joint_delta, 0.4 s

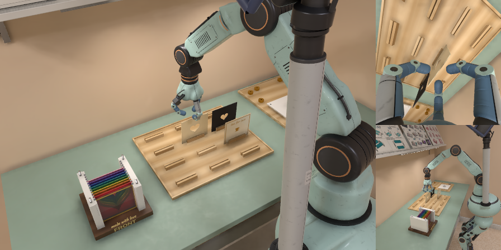R joints -13 32 93 -2 48 14, 511 119 148, 1 0 -100, 100 0 1, 35, tips 0 -26 133, 22 13 133, -22 13 133. Torso joints 273. Base. Camera -340 584 876, 69 -37 -62, -49 -87 -4

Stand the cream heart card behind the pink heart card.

R525506496504496473501t500499500i500500500m500500500 B500500500
